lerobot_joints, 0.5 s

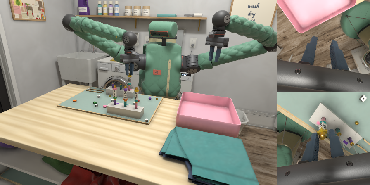R joints -22 123 47 140 125 -79 31, 449 -240 1029, 0 0 -100, 57 -82 0, 21. L joints 133 58 -97 124 -55 102 12, 519 245 1151, 0 0 -100, -83 -56 0, 27. Torso joints 479. Camera 1542 -135 1322, -93 -3 -36, -5 100 3
{"right_j1.pos": -21.9, "right_j2.pos": 123.4, "right_j3.pos": 46.8, "right_j4.pos": 140.1, "right_j5.pos": 124.5, "right_j6.pos": -78.6, "right_j7.pos": 31.4, "right_grip.pos": 19, "left_j1.pos": 132.8, "left_j2.pos": 58.4, "left_j3.pos": -96.6, "left_j4.pos": 124.3, "left_j5.pos": -54.6, "left_j6.pos": 101.7, "left_j7.pos": 12.4, "left_grip.pos": 25, "t1.pos": 478.7}

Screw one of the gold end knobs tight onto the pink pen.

{"right_j1.pos": -30.0, "right_j2.pos": 120.1, "right_j3.pos": 56.3, "right_j4.pos": 140.1, "right_j5.pos": 122.4, "right_j6.pos": -83.6, "right_j7.pos": -28.1, "right_grip.pos": 19, "left_j1.pos": 132.9, "left_j2.pos": 58.4, "left_j3.pos": -96.5, "left_j4.pos": 124.2, "left_j5.pos": -54.5, "left_j6.pos": 101.8, "left_j7.pos": 12.4, "left_grip.pos": 25, "t1.pos": 477.6}
